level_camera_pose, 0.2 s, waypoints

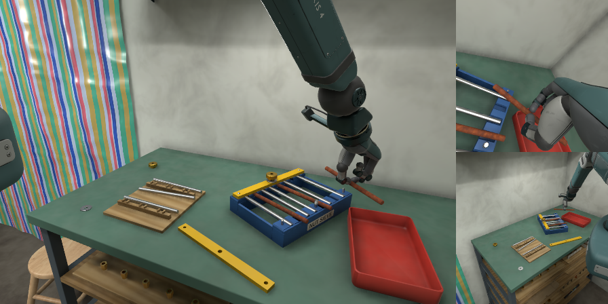R 274 291 554, -11 99 7, 93 8 35, 0, tips 18 36 106, 19 56 109, 6 44 63. Base. Camera 393, 0 36 93, 100 0 0
R568573388489599507593508535000t500500500i500500500m500500500 B500500500

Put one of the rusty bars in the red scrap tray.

R572573379482598510597515521000t501511494i502489493
